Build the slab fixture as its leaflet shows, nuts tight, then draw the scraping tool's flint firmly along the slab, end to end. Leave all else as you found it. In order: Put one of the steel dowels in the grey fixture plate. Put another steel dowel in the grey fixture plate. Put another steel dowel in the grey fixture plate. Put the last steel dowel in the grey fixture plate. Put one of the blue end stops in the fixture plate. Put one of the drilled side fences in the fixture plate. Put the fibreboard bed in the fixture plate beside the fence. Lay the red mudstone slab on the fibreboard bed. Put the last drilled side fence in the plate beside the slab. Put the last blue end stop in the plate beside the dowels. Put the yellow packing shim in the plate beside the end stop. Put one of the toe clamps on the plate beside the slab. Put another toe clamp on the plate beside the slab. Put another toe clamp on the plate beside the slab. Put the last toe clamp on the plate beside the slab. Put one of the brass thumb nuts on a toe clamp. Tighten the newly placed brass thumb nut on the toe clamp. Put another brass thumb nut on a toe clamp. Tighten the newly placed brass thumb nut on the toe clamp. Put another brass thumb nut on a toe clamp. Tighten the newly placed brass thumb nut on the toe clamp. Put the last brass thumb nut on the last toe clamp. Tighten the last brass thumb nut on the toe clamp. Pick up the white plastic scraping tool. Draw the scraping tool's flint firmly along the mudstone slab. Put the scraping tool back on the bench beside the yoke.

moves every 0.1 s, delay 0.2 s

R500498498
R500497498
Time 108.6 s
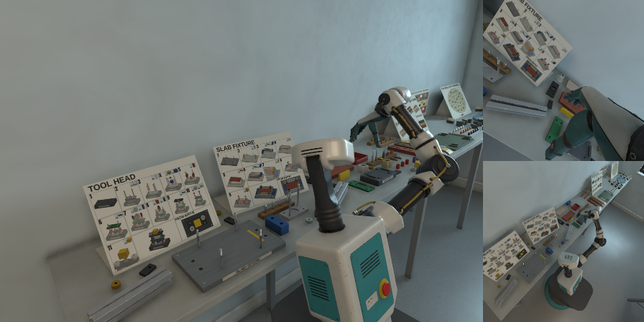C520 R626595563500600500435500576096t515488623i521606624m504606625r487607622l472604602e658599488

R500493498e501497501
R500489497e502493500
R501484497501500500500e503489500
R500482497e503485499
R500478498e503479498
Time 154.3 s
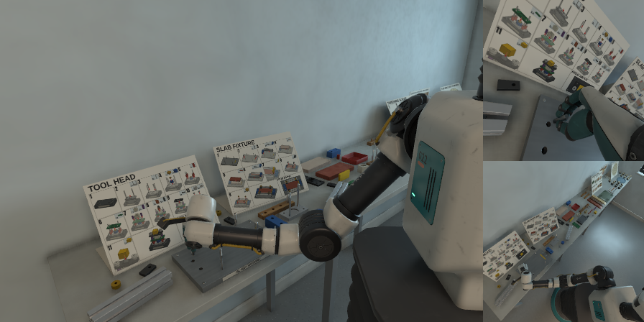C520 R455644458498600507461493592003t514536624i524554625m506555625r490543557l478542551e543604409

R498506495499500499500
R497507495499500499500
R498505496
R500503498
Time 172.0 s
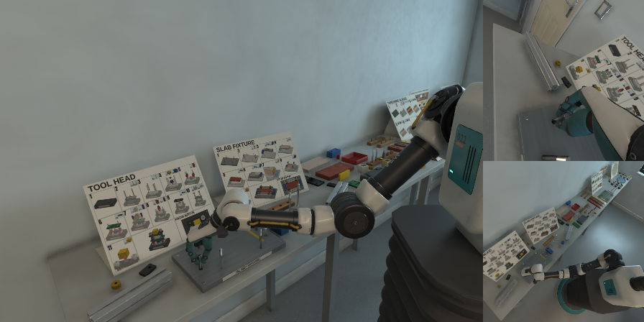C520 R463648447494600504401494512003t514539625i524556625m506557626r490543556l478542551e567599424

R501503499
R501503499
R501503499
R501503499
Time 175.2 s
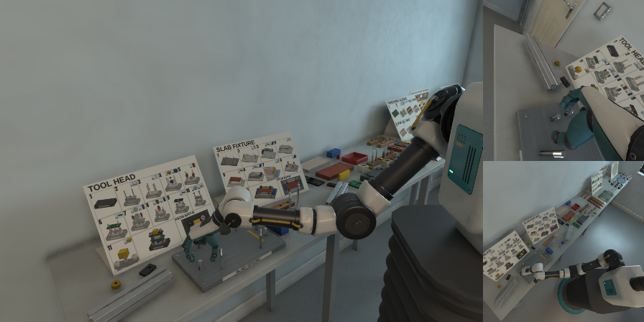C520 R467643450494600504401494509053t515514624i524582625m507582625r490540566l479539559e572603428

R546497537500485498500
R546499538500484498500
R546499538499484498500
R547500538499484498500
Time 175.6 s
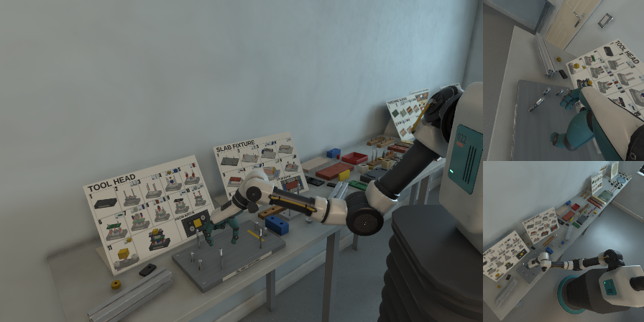C520 R481641463494600502401495491056t515511624i524582625m507582625r490540566l479539559e582608441

R547499538499485498500
R547499538499485499500
R547499538499485499500
R547499538499485499500
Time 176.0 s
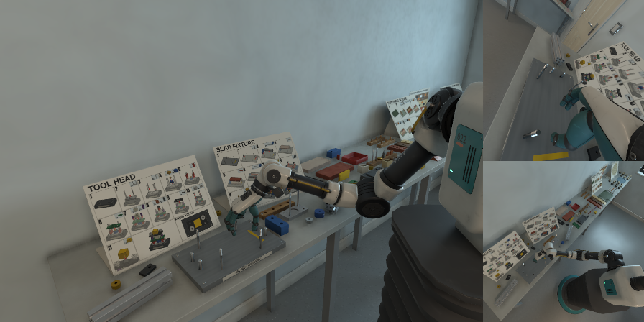C520 R499642479497600501405497470056t515511624i524582625m507582625r490540566l479539559e597606463

R544498537500485498500
R543499535500486498500
R536502529500488499500
R528508523500491499500
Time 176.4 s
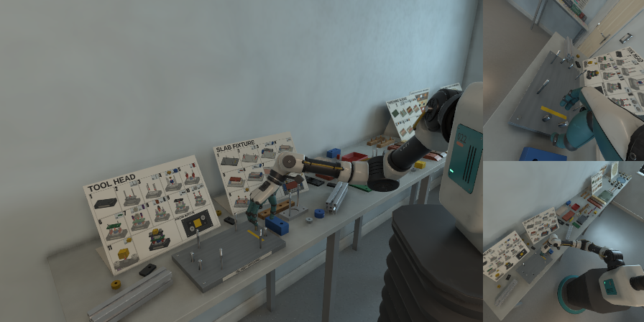C520 R516642496498600500413498451056t515511624i524582625m507582625r490540566l479539559e612595483

R517508514500494499500
R509505506
hold
hold
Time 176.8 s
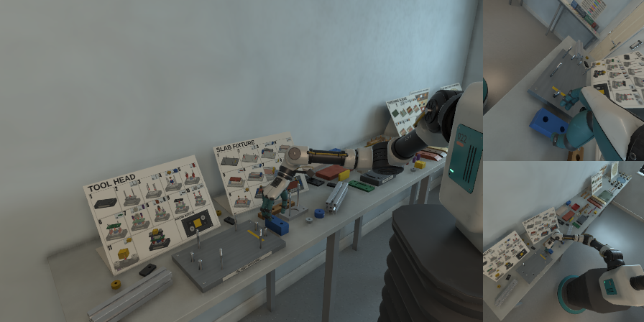C520 R528645506499600500421499439056t515511624i524582625m507582625r490540566l479539559e618587491

hold
R499510499
R499521499
R499525499
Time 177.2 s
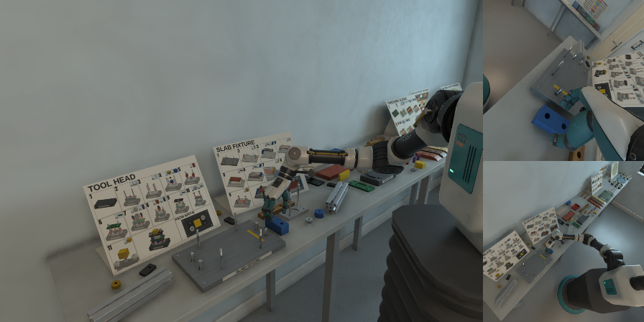C520 R528646507499600500421500439056t515511624i524582625m507582625r490540566l479539559e617587490

R499519499500500500500
R499510499
hold
hold
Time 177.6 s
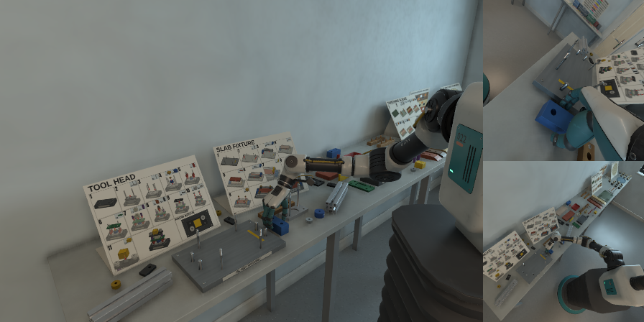C520 R527654507500600500421500439056t515511624i524582625m507582625r490540566l479539559e614591487

hold
Rt500506500i500495500m500495500
hold
Ri500495500m500495500
Rt500504500i500495500m500495500
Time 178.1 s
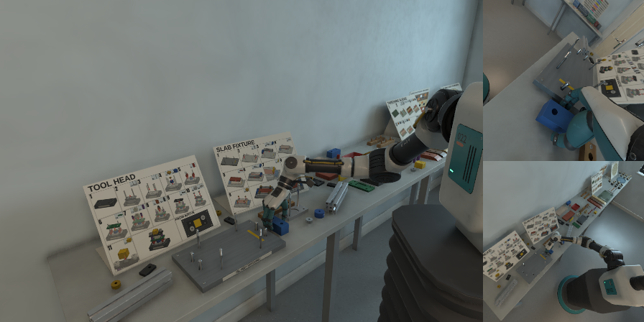C520 R527655507500600500421500439048t515515624i524579625m507579625r490540566l479539559e614592486

Rt500504500i500495500m500495500
Ri500495500m500495500
Rt500504500i500496500m500495500
Rt500499500i500496500m500498500
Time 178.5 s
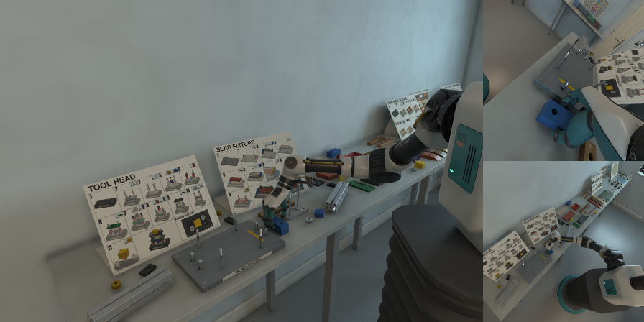C520 R527655507500600500421500439040t515519624i524574625m507574625r490540566l479539559e614592486

Rt500503500i500499500
Rt501513498i499496499m499495498r500500498l500500499
Rt502522495i499492498m499491497r500500497l500500497
Rt502523494i499490498m499490497
Rt501523494i499488497m500488496r500500497
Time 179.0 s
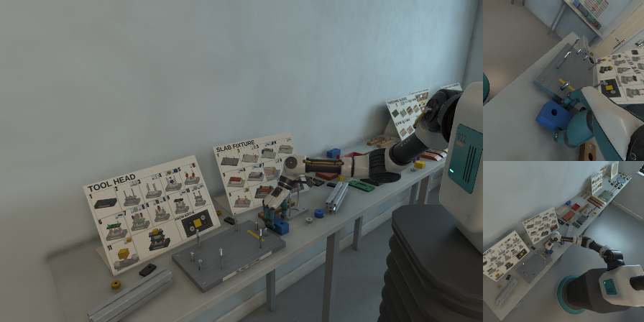C520 R527655507500600500421500439037t515520624i524572625m507572625r490540566l479539559e614592486

Rr500500497l501501498
Rl501501498
R500495499r500500497l500501498
R500481499500501500500
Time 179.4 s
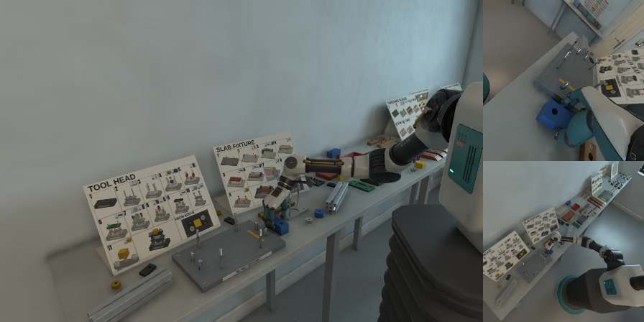C520 R527655507500600500421500439035t515522624i524571625m507571625r490540562l479540556e614592486

R501465499r500501497l500500498
R501452498500501500500
R501447498500502500500r500501498l500501498
R501445498
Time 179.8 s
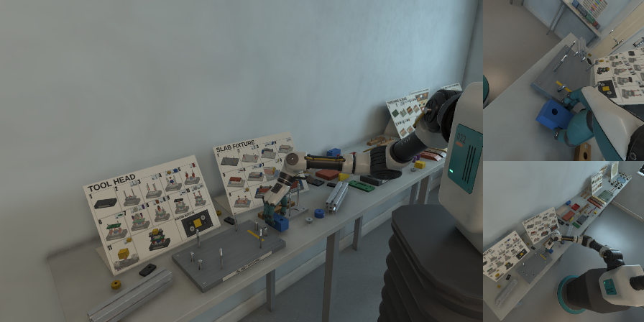C520 R527647507500600500420500440034t515522624i524571625m507571625r490540558l479541553e618586491

R501446498499502500500
R501448498499502500500r499501499l500500499
R501454498
R501469499500501500500
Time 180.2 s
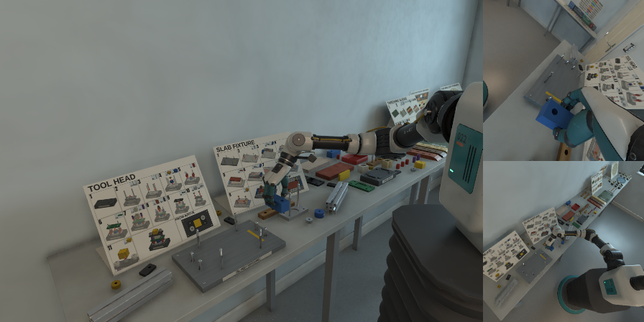C520 R528628506499600500419500442034t515522624i524571625m507571625r490541557l478542552e622574499

Rr500502499
hold
hold
hold
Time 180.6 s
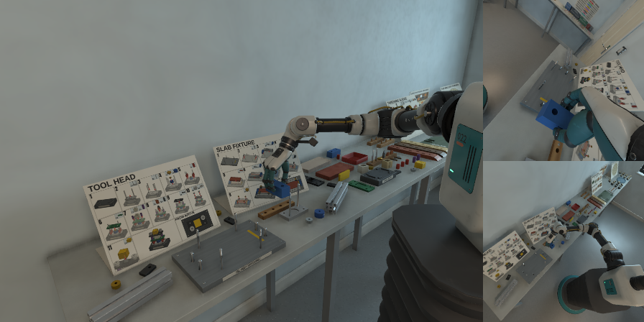C520 R528616506500600500418499443034t515522624i524571625m507571625r490542556l478542551e624561504

hold
R500498498
B505501505
B514504514
B525508524
